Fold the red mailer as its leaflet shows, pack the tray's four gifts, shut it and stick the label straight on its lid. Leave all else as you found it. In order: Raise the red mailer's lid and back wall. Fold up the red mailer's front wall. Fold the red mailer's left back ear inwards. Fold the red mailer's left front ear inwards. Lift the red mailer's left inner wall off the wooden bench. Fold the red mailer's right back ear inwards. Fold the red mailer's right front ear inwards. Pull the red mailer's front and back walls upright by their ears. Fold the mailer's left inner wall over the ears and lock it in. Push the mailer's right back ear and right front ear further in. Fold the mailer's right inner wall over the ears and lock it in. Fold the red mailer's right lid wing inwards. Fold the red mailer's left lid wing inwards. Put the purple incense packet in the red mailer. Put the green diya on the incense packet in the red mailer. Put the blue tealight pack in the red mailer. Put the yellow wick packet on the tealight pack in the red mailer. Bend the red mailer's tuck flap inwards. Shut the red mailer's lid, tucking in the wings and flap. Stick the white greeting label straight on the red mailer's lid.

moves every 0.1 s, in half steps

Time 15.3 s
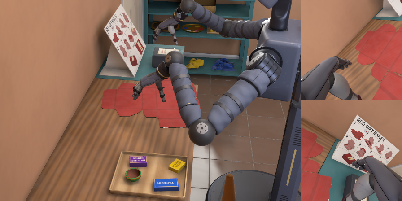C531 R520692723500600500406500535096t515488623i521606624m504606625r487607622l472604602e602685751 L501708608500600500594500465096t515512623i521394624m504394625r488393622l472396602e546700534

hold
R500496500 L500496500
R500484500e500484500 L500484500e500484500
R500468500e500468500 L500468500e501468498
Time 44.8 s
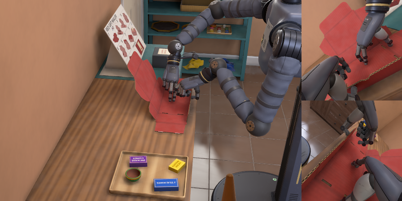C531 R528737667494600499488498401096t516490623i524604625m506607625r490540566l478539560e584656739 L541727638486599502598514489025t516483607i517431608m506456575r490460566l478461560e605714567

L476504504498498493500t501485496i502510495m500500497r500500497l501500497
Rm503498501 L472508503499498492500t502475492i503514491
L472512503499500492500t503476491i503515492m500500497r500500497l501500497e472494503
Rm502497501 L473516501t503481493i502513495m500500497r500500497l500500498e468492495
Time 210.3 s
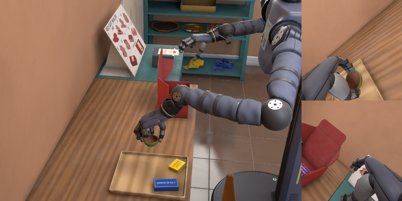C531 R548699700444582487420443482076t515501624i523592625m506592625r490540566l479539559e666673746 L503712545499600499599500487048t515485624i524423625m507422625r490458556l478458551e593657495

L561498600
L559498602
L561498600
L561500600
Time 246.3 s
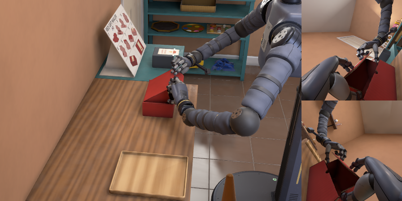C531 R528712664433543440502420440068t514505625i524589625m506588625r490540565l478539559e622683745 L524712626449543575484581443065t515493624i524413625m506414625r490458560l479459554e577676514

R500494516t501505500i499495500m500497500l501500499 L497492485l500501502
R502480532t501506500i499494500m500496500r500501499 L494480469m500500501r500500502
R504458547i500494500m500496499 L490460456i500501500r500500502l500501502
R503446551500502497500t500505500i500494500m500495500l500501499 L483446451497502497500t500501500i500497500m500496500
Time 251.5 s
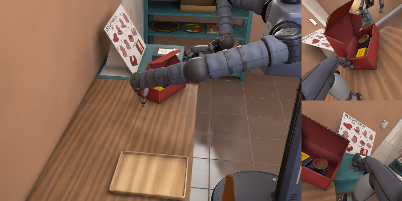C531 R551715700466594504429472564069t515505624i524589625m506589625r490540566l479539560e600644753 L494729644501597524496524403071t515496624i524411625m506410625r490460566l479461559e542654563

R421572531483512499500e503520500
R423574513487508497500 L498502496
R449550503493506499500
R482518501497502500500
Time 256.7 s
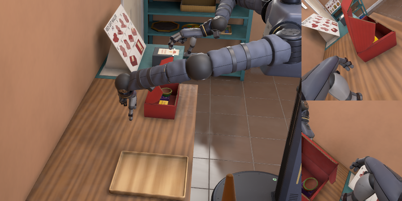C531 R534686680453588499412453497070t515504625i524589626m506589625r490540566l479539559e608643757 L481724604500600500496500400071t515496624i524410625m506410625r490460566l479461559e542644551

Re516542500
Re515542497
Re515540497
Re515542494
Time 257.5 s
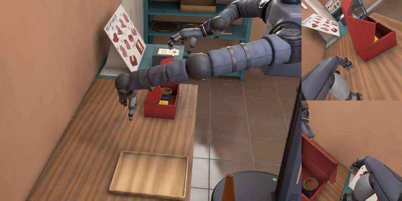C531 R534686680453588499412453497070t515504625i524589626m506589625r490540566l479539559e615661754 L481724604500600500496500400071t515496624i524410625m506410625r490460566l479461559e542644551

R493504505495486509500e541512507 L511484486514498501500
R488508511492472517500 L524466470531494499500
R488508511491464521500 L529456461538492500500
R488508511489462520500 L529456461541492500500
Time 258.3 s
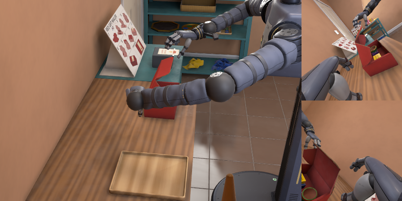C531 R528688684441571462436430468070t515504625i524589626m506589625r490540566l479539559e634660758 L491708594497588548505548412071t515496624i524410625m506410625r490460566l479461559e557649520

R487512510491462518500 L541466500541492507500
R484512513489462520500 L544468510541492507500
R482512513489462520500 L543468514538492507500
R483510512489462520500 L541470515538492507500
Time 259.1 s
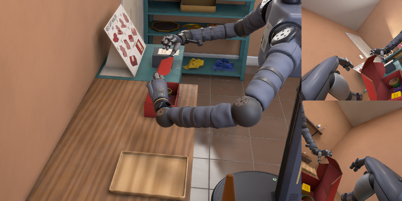C531 R521693685455546424482411457070t515504625i524589626m506589625r490540566l479539559e621684744 L508693602480547586504588453071t515496624i524410625m506410625r490460566l479461559e575663508

R491512434488498508500 L512510568515500504500
R494508447 L510508554504500501500
R500506456 L512506543
R499504460 L510506539
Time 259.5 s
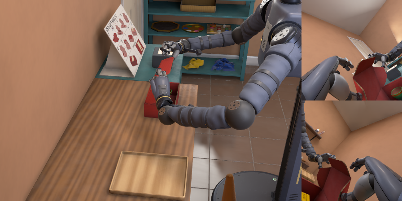C531 R520695672454540421486409462070t515504625i524589626m506589625r490540566l479539559e618690737 L511695615480540589502591459071t515496624i524410625m506410625r490460566l479461559e572669514

R498504465500500503500 L506506533502500501500
R497504469 L505504529502500504500
R498504478500500503500 L504504521
R498504486t500501500 L504504514
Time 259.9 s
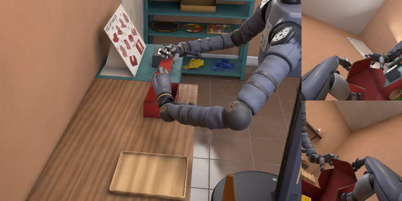C531 R519696666453539421488409462070t515504624i524589626m506589625r490540566l479539559e617692734 L512696621479539589500592460072t515496624i524410625m506410625r490460566l479461559e571672517

R502504491500500503500 L504504508
R504506495499500504500 L505506504501500506500t501500500
R510510498500500513500 L511512499502500514500
R517518498502500522500 L518516497502500522500
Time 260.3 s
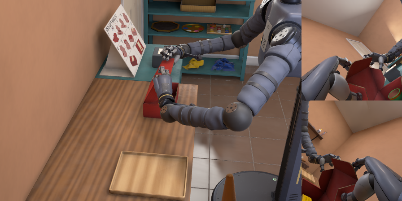C531 R520697665451537421492408461070t515504624i524589626m506589625r490540566l479539559e618693733 L513697622477538590496592460071t515496624i524410625m506410625r490460566l479461559e572673517

R524524496507502529500 L522522498503500528500
R526524493508502532500 L527526499502500532500
R528526491512502530500 L528528500499498533500
R528528491514504527500 L530530501495496529500
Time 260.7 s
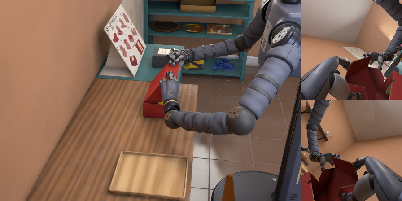C531 R525702664442531424512412455070t514505624i524589626m506589625r490540566l479539559e622697730 L518702621468531590475588461072t515496624i524410625m506410625r490460566l479461559e575678517

R530530488517506517500 L532528502488494521500
R528528487518508507500 L530526504483492512500
R527524486521510496500 L529524505480488502500
R526522487522512489500t502501500 L527522504477486497500t501499501
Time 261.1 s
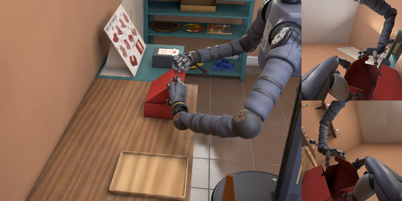C531 R531708661436537433515420442070t514504624i523590626m506589625r490540566l479539559e629697732 L525709622459537583469580449073t515497624i524410625m506410625r490460566l479461559e580678514

R516514493515508491500 L519512502483492496500i500501500
hold
L500502500t501498500
hold
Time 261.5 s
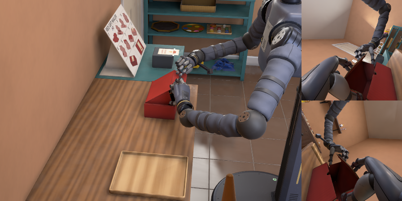C531 R533710660435544438509424436070t515504624i523590626m506589625r490540566l479539559e632695734 L527711622456544579472576442072t515497625i524410625m506410625r490460566l479461559e582676511

R500500500i501499499
Lt501498500
R506500499504506495500 L498496493
R516504500516514487500i500499500 L496486479
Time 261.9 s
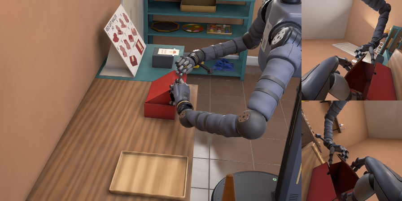C531 R533711661434545440507424435070t515504624i524590625m506589625r490540566l479539559e633695735 L527711621457544579472576442071t515496625i524410625m506410625r490460566l479461559e582676511

R524506499523518480500 L491476460t501499500
R522506498528518479500 L485470442
R517508498525514482500i500498501 L480474442498500496500t500501500
R510508500518510487500t499500500 L475488464490500490500t499501500
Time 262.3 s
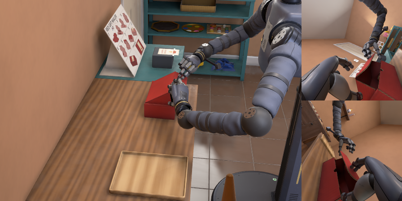C531 R538713661436565458488438422070t516505624i524590625m506589625r490540566l479539559e632681747 L524705610457545578473576441070t516495625i524410625m506410625r490460566l479461559e583669505

R507508501514508488500 L474500481484502485500
R508508499512506489500 L473502489484502482500
R508508499510506490500 L473502489484500482500
R508506496512506492500i500498500 L476502488483500483500
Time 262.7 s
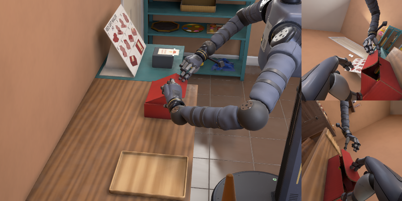C531 R540714661439573468479447418070t515505624i524589626m506591625r490540566l479539559e623668754 L518706607464559572482572433071t515496625i524410625m506410625r490460566l479461559e579662505

R507508498513506490500 L476500488484502485500
R506510502512506489500i500499500 L473502489485502483500
R504512501512506489500i500501500m500498501 L475502490484502482500
R506514499514508488500 L469502488481502479500
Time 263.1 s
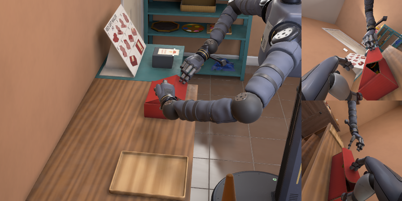C531 R541716661443579478471456415070t515505624i524588625m506591625r490540566l479539559e611655755 L513706604474572565490565424071t515496625i524410625m506410625r490460566l479461559e574656506

R507516498518510484500m500497501e443454488 L457504483473502470500e450448524
R507518498518508484500m501497500e450464485 L444506480465502467500
R504516501m501496500e470480489 L434510486461504469500
R499500502501500496500e490488497 L429520505456506475500
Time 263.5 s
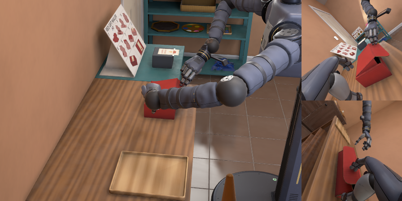C531 R543719661450586490463468413069t515505624i524589625m507590626r490540566l479539559e602647753 L502709599493589546500546411071t515496625i524411625m506410625r490460566l479461559e561645515

R493468502495498493500m500497500 L419530530452508487500
R485438506492498491500 L417536552451510497500
R474426507486496489500m499499499 L430538567456510500500
R462422505482494488500m499500499 L456534580466508501500
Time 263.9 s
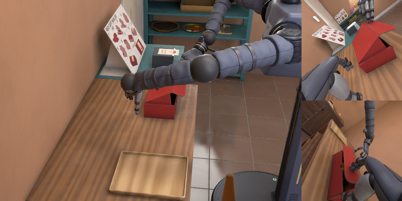C531 R540708662455588483463464414068t515505624i524589625m507587625r490540566l479539559e602638754 L486717608501599512496512401071t515496625i524411625m506410625r490460566l479461559e544641543

R450422508480494487500 L491524598480504502500
R447428509478496485500m500502500 L516518611492502504500
R448440507481498482500 L524514614496500502500
R457456506488498483500 L527516609497500500500
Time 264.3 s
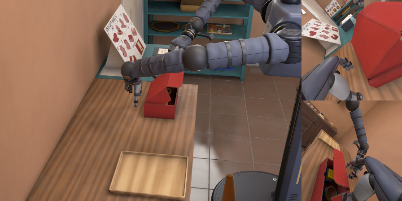C531 R529693663466589468461456419069t515505624i524589625m506588625r490540566l479539559e599625753 L486721630500600502494502400071t515496625i524411625m506410625r490460566l479461559e540642564

R476478504 L535518597497500500500
R494496501500500497500 L535518572
R503500500 L522508536
hold
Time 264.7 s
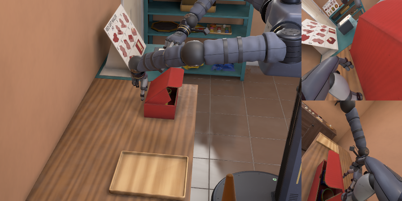C531 R526690664471589466459456420069t515505624i524589625m506589625r490540566l479539559e597621751 L493724646500600500494500400071t515496625i524411625m506410625r490460566l479461559e540643573

L500498497500500500500
hold
hold
hold
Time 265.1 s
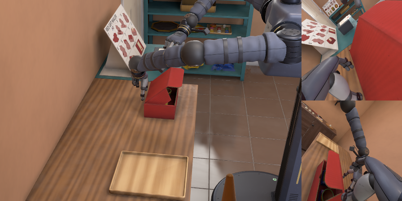C531 R526690664471589466459456420069t515505624i524589625m506589625r490540566l479539559e597621751 L493724646500600500494500400071t515496625i524411625m506410625r490460566l479461559e540642573

R500500503
hold
hold
hold
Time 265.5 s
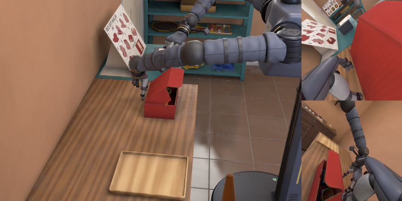C531 R526690664470589466459456420069t515505624i524589625m506589625r490540566l479539559e597621751 L493724646500600500494500400071t515496625i524411625m506410625r490460566l479461559e540642573

R501500486497516500500t500507500i500494500m500493500
R504500473497532500500t500512500i500488500m500488500
R507502469497538500500t500512500i500488500m500488500e497538503
R505500471496540499500t500511500i500489500m500490500e490538497
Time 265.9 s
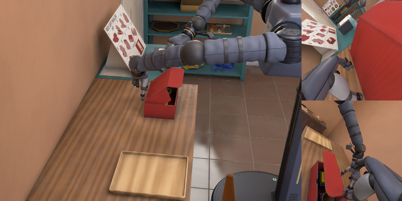C531 R526690659463589472442455433046t515516624i524577626m506577625r490540566l479539559e597627752 L493724646500600500494500400071t515496625i524411625m506410625r490460566l479461559e540642573

R504498470496540499500t501510499i499495499m500495499r500500499
R504500470496538499500t500499500i500497500m500498500r500501500 L500502500
R504500470497538500500t500503500i500496500m500497500 L503502500500496500500
R504500470497540500500t501517496i499489498m500491498r500500498l500500498 L508502499500494500500
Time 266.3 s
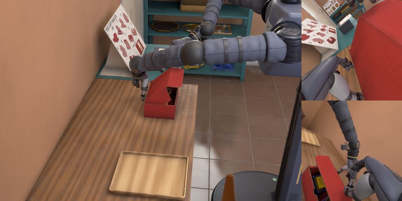C531 R527690653457588481424453454035t515521624i524571625m506572625r490541566l479539559e591635748 L493724646500600500495500400071t515496625i524411625m506410625r490460566l479461559e540642573

R504500470497540500500t500506500i500498500m500498500r500500499l501500500 L510502498
R504500470497540500500t500496501i500504501m500502501r500500501l500500501e439524445 L508500499
R503502471497540500500i501506501r500500501
R501500470496538499500l500500501
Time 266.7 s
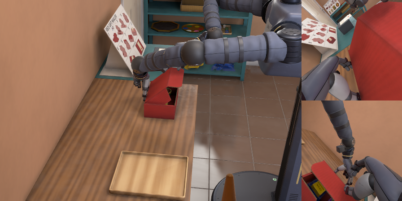C531 R528690646453588492414453480034t515523625i524572625m506572625r490540566l478539559e578641737 L494725646500600500496500400071t515496625i524411625m506410625r490460566l479461559e540641571

R501502470496538499500m500501500
R503502471497538500500e447526419
R504508483500524503500e469522446 L501500498
R505514494502508507500e491520480
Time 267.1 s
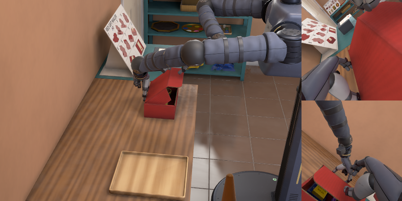C531 R528692642452587500413452500035t515521625i524572625m506572625r490540566l479539560e568648722 L494725645500600500496500400071t515496625i524411625m506410625r490460566l479461559e540641571

R503512503e499510494 L502500501
hold
hold
hold
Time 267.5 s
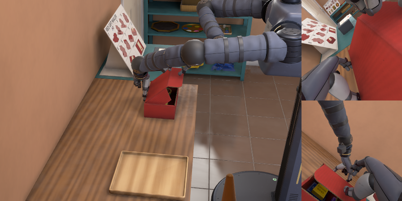C531 R528693642450587500413450500036t515521625i524572625m506572625r490540566l479539560e568649721 L495725646500600500496500400071t515496625i524411625m506410625r490460566l479461559e540641571

hold
hold
R500510500499500504500 L504500498
R501518498500500510500 L505500497500498500500t501501499
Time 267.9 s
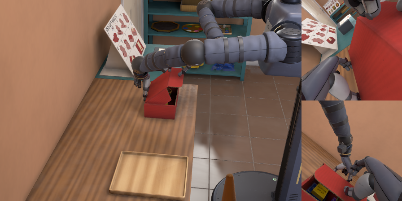C531 R528694642448586500414448500035t515521625i524572625m506572625r490540566l479539560e568650721 L495725645500600500496500400071t515496625i524411625m506410625r490460566l479461559e540641571

R504522498500500513500 L504500495
R504524498499500517500 L503500497
R503526500499500520500 Lt501501500
R502524501501500521500 L503500500
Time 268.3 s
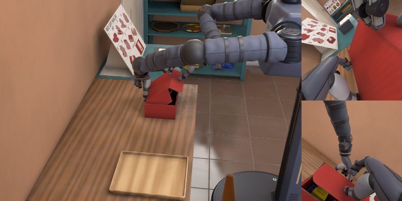C531 R529699642437578500422437500036t516521625i524572625m506572625r490540566l479539560e569655720 L495725645500600500497500400071t515496624i523411625m506410625r490460566l479461559e539640570

R496522502501500521500e499518489 Li500499500
R492522501501500518500
R486520502500500513500t499500499
R482520503500500503500 Lt502501501i501500500
